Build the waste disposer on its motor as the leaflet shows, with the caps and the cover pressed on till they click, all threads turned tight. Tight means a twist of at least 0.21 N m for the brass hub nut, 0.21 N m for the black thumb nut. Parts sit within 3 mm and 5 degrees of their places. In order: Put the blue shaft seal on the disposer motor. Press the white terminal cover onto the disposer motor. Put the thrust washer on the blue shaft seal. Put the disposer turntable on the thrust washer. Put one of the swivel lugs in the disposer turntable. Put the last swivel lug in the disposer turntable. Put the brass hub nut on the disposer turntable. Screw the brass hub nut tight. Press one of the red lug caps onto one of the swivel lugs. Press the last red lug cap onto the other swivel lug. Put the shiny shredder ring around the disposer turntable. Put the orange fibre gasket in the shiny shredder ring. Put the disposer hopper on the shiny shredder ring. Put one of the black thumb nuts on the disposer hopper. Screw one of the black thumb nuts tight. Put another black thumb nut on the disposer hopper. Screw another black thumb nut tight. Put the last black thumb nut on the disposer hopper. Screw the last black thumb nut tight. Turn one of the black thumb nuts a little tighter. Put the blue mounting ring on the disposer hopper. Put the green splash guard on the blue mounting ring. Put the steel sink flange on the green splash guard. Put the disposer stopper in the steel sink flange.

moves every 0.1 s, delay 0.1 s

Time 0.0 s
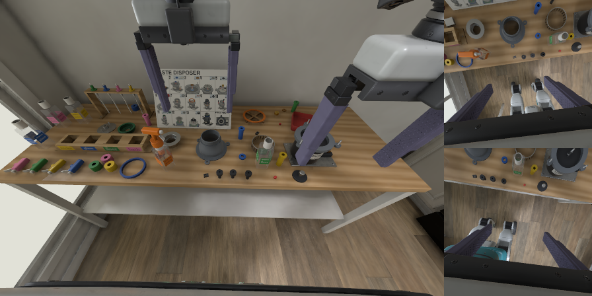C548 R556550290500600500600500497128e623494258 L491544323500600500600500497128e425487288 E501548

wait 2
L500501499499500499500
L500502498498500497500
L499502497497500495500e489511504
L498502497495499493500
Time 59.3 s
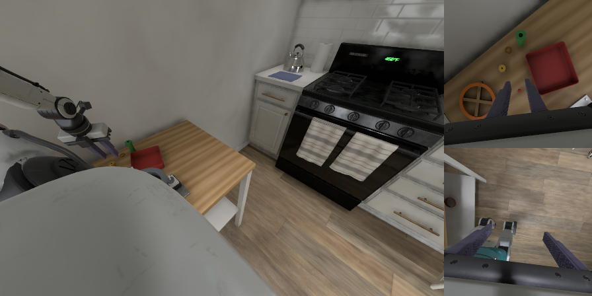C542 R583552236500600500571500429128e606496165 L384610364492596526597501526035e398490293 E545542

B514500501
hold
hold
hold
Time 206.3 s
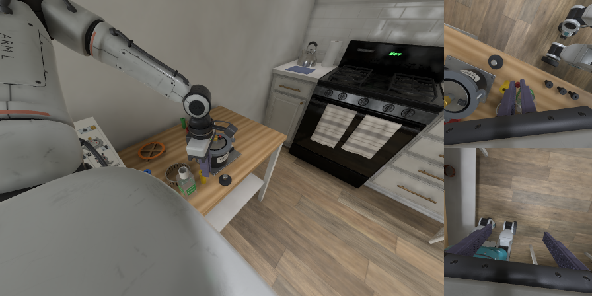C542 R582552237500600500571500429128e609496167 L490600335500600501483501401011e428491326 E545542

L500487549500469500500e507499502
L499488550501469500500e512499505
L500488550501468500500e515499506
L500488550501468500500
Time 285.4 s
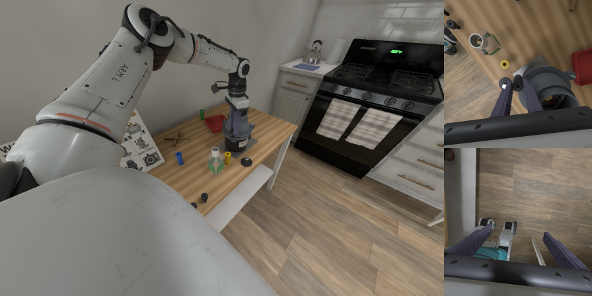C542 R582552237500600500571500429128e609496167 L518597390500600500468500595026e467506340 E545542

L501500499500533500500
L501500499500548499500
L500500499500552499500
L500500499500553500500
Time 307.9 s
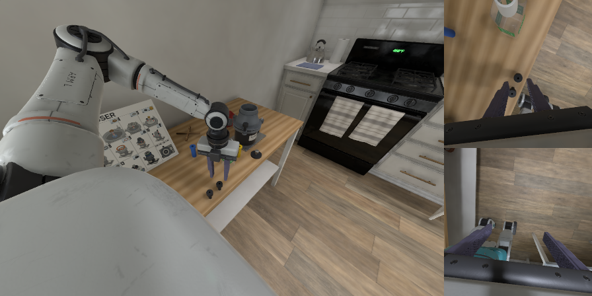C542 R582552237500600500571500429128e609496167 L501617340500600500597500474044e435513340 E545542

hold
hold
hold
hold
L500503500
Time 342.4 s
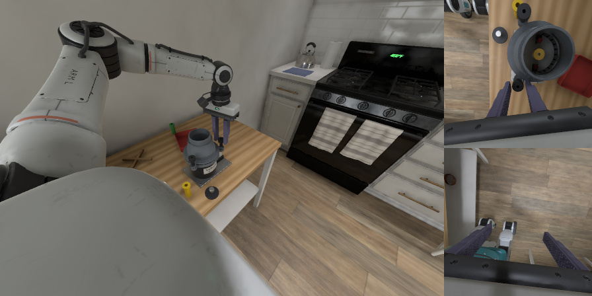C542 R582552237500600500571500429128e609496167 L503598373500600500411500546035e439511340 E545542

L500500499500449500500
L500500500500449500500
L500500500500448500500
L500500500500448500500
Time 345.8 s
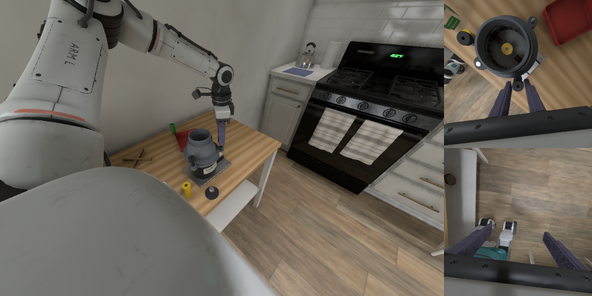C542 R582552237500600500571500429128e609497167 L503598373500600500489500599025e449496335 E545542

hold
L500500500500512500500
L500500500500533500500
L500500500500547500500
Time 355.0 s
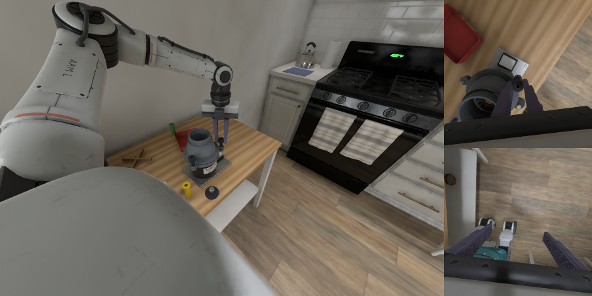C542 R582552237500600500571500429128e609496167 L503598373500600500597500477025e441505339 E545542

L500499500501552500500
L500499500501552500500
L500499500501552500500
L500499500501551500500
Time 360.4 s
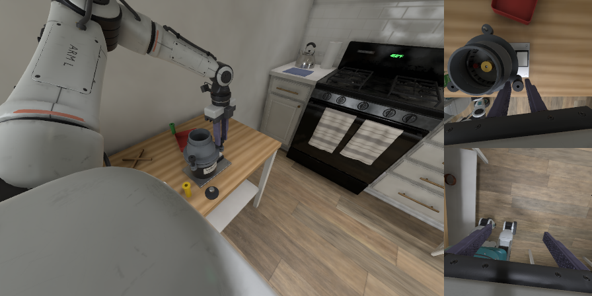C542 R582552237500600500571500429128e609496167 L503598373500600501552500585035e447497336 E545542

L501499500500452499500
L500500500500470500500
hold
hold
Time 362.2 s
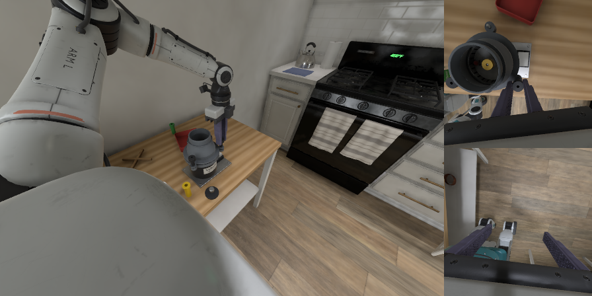C542 R582552237500600500571500429128e609496167 L503598373500600500563500578025e445499337 E545542

L500500500500550501500
L500500500500549500500
L500500500500549500500
L500500500500550500500
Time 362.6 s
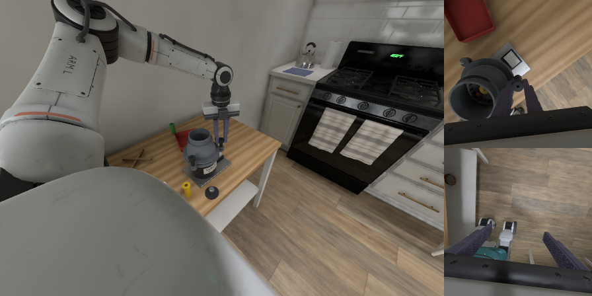C542 R582552237500600500571500429128e609496167 L503598373500600500599500513025e442503338 E545542

L500500500500550500500
L500500500500549501500
L500499500501549501500
L500499500501550500500
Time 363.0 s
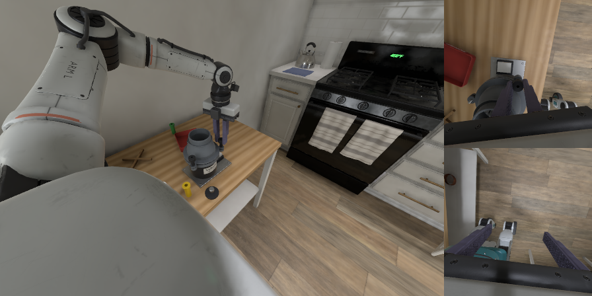C542 R582552237500600500571500429128e609496167 L503598373500600500581500441025e441507339 E545542

L500499500501550500500
L500499500501550500500
L500499500500550501500
L500499500500539501500
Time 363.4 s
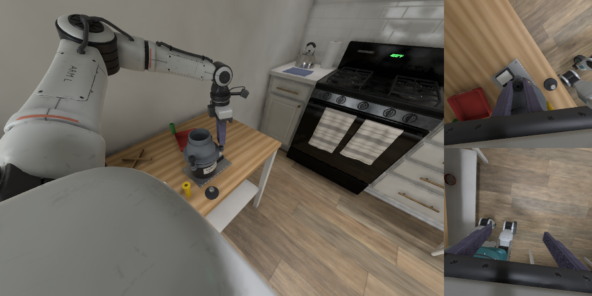C542 R582552237500600500571500429128e609496167 L503598373500600500519500402025e439509340 E545542

L500499500501520500500
hold
L500499500500503500500
hold
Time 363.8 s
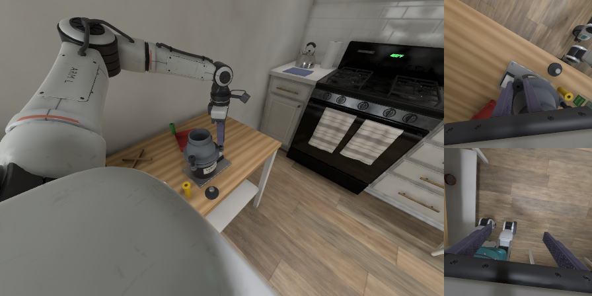C542 R582552237500600500571500429128e609496167 L503598373500600500485500401025e439510340 E545542

hold
L500499500500502500510
hold
hold
hold
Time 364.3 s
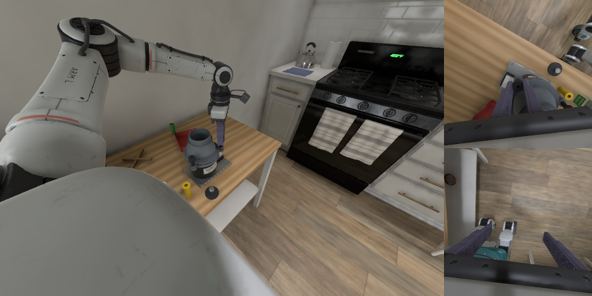C542 R582552237500600500571500429128e609496167 L503598373500600500484500401031e439510340 E545542

L500499500
L500495500500500500500
L500486499
L500476499
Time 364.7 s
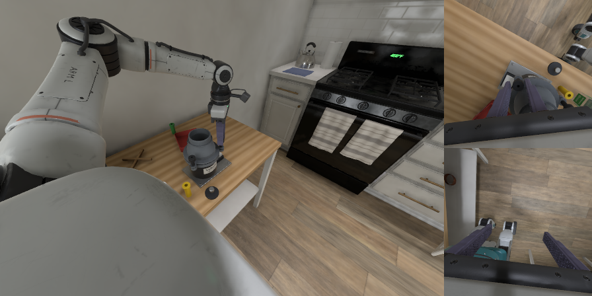C542 R582552237500600500571500429128e609496167 L503597373500600500483500401035e439510340 E545542

L500470497
L499468492500499500500
L498477481500497500500
L497493469500495500500
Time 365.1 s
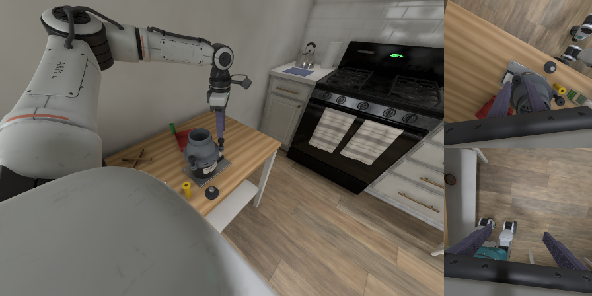C542 R582552237500600500571500429128e609496167 L503585372500600500484500401035e437506338 E545542

L496505461500495501500
L495510456499494500500
L495512455499494500500
L496512456499494500500
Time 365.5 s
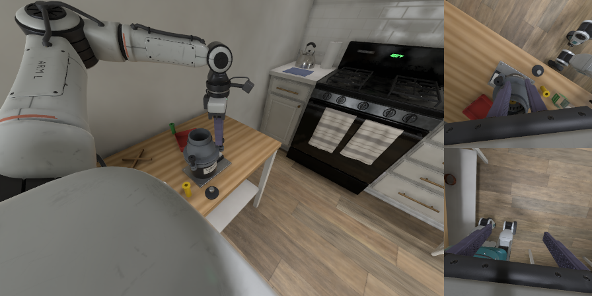C542 R582552237500600500571500429128e609496167 L501585355500600501492501400035e429506335 E545542

L496510463499495500500
L497507474499496500500
L499503486
L500501494
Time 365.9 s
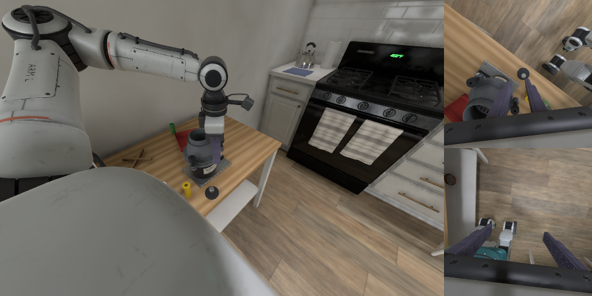C542 R582552237500600500571500429128e609496167 L500589340500600501500501400035e426507334 E545542

hold
hold
hold
B497500500
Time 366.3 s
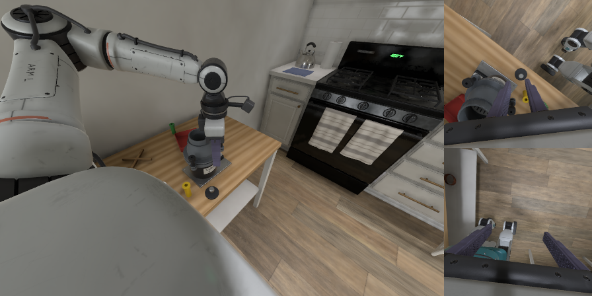C542 R582552237500600500571500429128e609496167 L500589338500600500500500400035e426506334 E545542

B490500500
L499500500 B480500500
B470500499
B461500499
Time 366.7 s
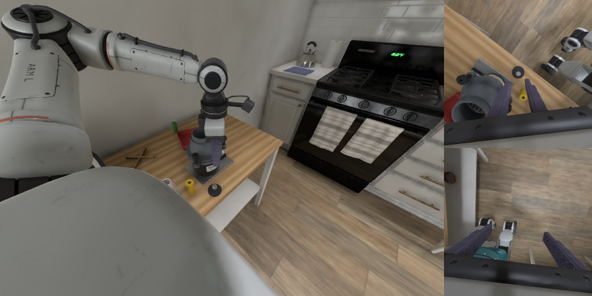C542 R582552237500600500571500429128e609496168 L499589338500600500500500400035e427506335 E545542

B454500499
B447500499
B441500499
B437500499
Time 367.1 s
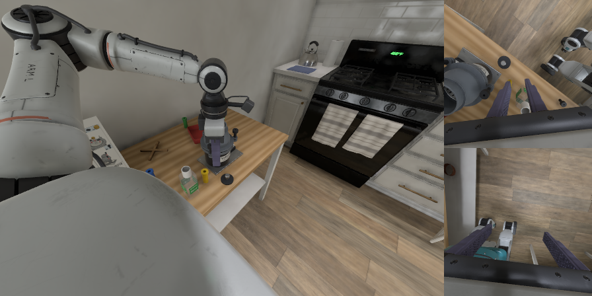C542 R582552237500600500571500429128e611496170 L499589338500600500500500400035e428506336 E545542

B435500499
B434500499
B434500499
B437500499
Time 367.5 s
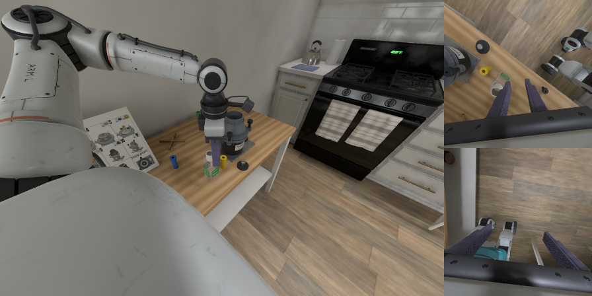C542 R582552237500600500571500429128e611496170 L499589338500600500500500400035e429507336 E545542

B441500499
B447500500
B453500500
B461500499
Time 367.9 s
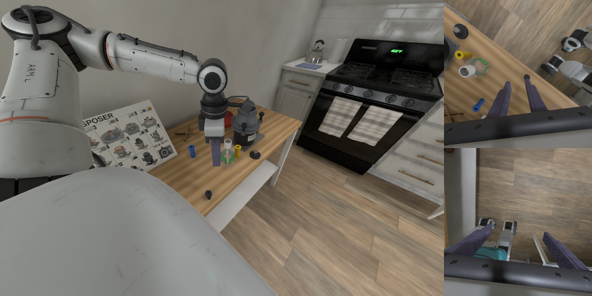C542 R583552237500600500571500429128e611497169 L500589338500600500500500400035e428507336 E545542

B470500499
B479500500
B489500500
hold
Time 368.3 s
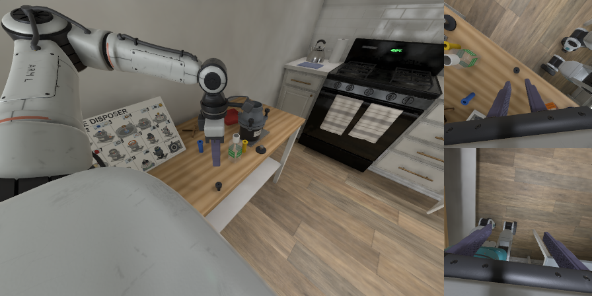C542 R583552237500600500571500429128e609497168 L500589338500600500500500400035e427507335 E545542

hold
L502509503500500500509 B500500500
L502519504
L502533504
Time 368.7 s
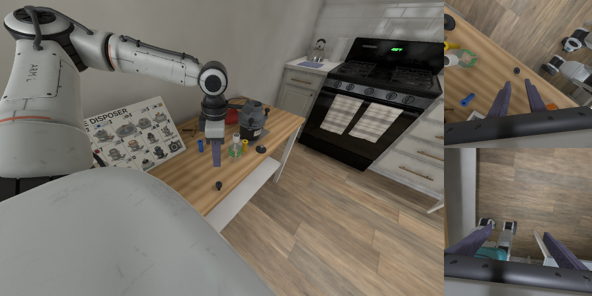C542 R582552237500600500571500429128e609496167 L500592339500600500500500400035e426507334 E545542

L503544505
L503549503500500500500
L501547501
L500537500
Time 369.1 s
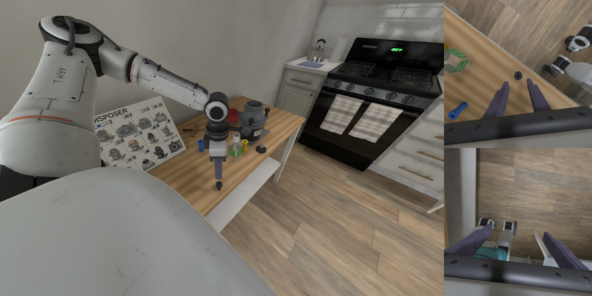C542 R582552237500600500571500429128e609496167 L501611340499600500500500400044e433509338 E545542

L500524500
L500512500
hold
hold
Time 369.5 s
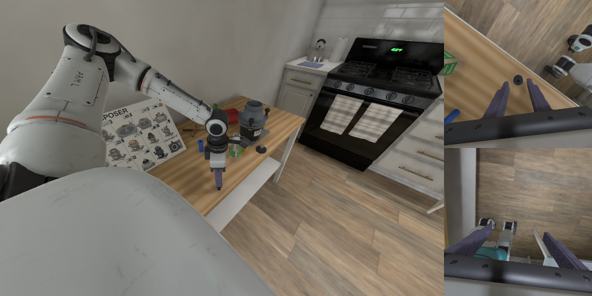C542 R582552237500600500571500429128e609496167 L501621340500600500500500400044e438512340 E545542

hold
L500503500
L500507499
L500513499
L500517500e513499503
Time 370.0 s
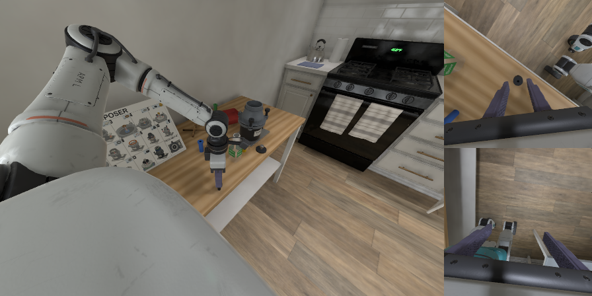C542 R582552237500600500571500429128e609496167 L501622340500600500500500400044e438513341 E545542

L499516500e513497502
L500513500
L500509500
L500505500e506498501
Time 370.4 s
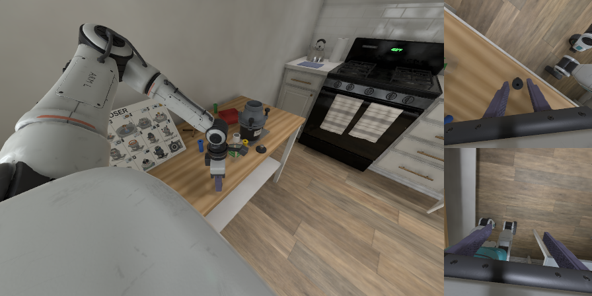C542 R582552237500600500571500429128e608496167 L501629340500600500500500400044e443513342 E545542

hold
hold
hold
hold
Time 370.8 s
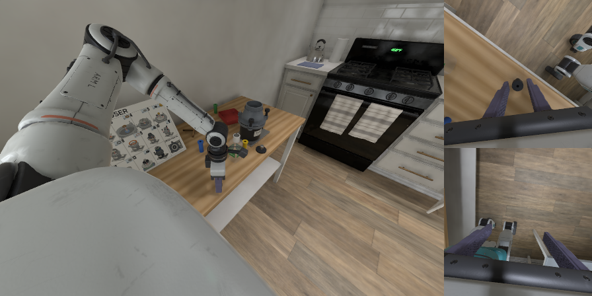C542 R582552237500600500571500429128e609497167 L501631340500600500500500400044e445513342 E545542

L500500500500500500460
L500500500500500500460
L500500500500500500460
L500500500500500500468
hold
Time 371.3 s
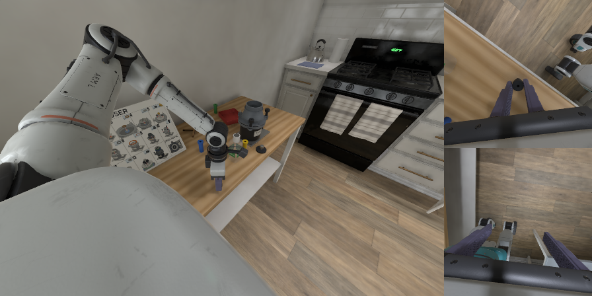C542 R582552237500600500571500429128e609497167 L501631340500600500500500400027e445513342 E545542

hold
L500498500
L500494500
L500484500
L500473500
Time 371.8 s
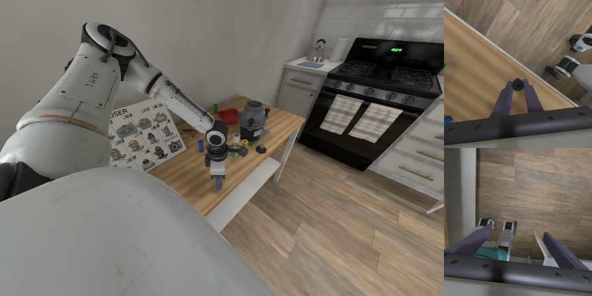C542 R582552237500600500571500429128e609497167 L501629340500600500500500400027e444512342 E545542

L499463501500499500500
L498457503500497500500
L493458509499491501500
L486463517499482501500
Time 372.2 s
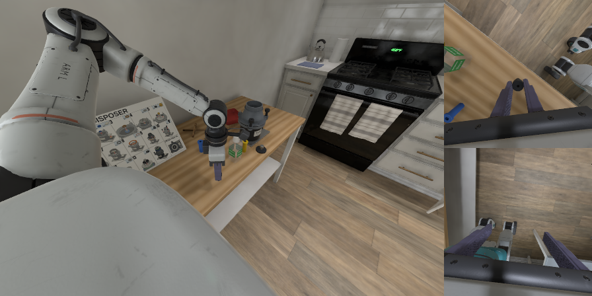C542 R582552237500600500571500429128e609497167 L500612341501600501504501400027e436507338 E545542

L481468525500475500500
L477471530500470501500
L475473532500468501500
L475473532500467501500
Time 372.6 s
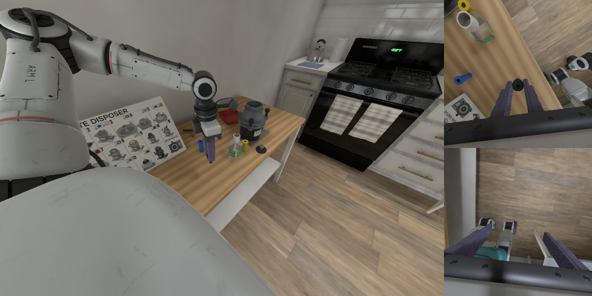C542 R582552237500600500571500429128e609497167 L491597352501600500543499409027e424507333 E545542

L475473533501467501500
L474472533501467501500
L474472533500467501500
L475473532500468501500
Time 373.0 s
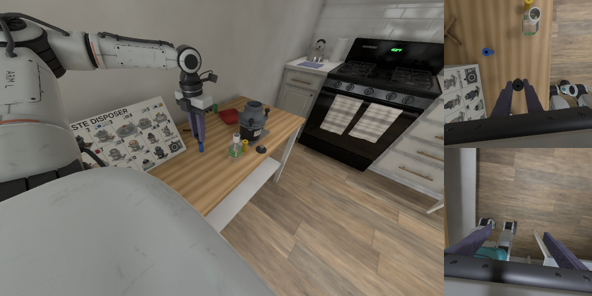C542 R582552237500600500571500429128e609497167 L480585367501600500581499442027e416509329 E545542

L475473532501468501500
L476473531501469501500
L479477526500474501500
L486484519500481500500
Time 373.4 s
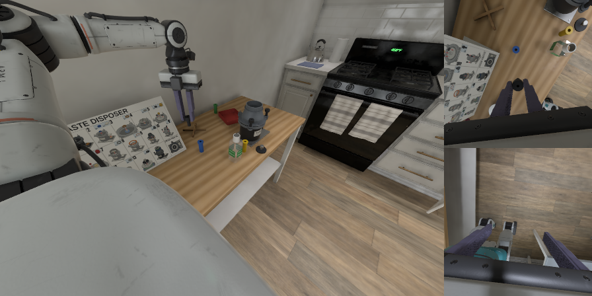C542 R582552237500600500571500429128e609497167 L469573380500600500599500486027e416506327 E545542

L492491511501489500500
L497497504
L499500501500499501500
hold
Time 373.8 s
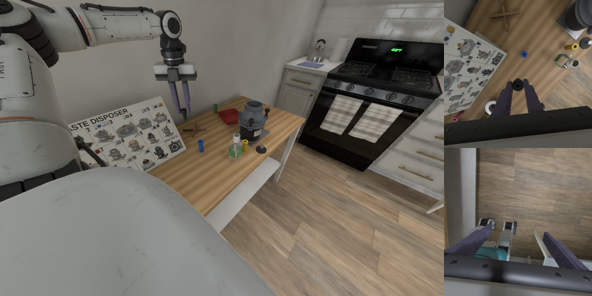C542 R582552237500600500571500429128e609497167 L466570384500600500600500500027e417503327 E545542

hold
B502500500
B509500500
B520500500
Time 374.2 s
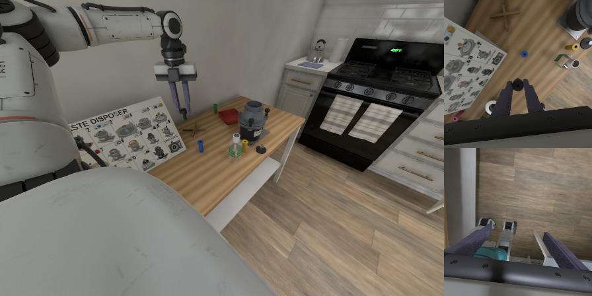C542 R583552237500600500571500429128e609497167 L466570385500600500600500500027e418503327 E545542

B531500499
B540500499
B548500499
B554500499
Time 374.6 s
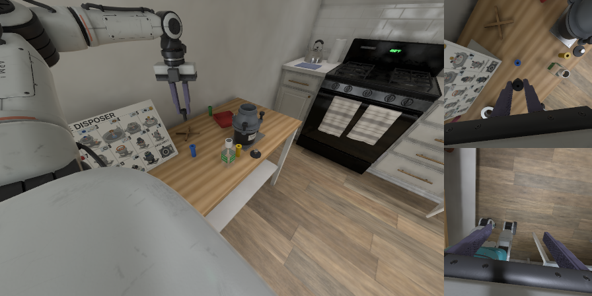C542 R582552237500600500571500429128e607497165 L466570384500600500600500500027e416503326 E545542

L501500501 B560500499
B564500499
B565500499
B565500499
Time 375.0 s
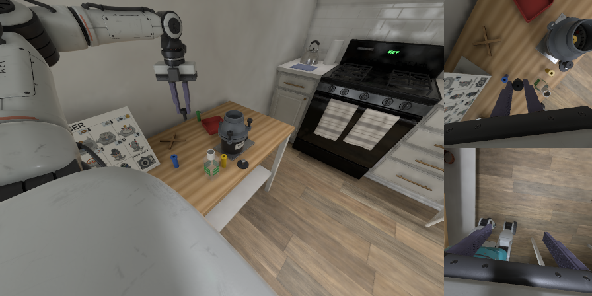C542 R582552237500600500571500429128e606497165 L466570384499600500600501500027e415503325 E545542

B564500499
B562500499
B557500499
B551500499
